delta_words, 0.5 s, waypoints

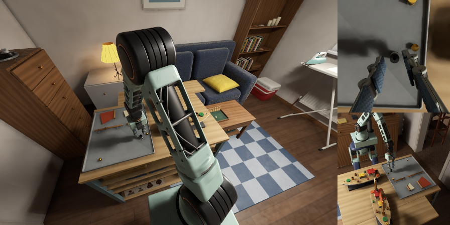R -193 642 451, -8 99 14, 85 0 52, 35. Base. Head -16 45. Camera 1532, 0 71 71, 100 0 0

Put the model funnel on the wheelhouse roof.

R right 1 down 35 away 1 tipaway 0 B500500500
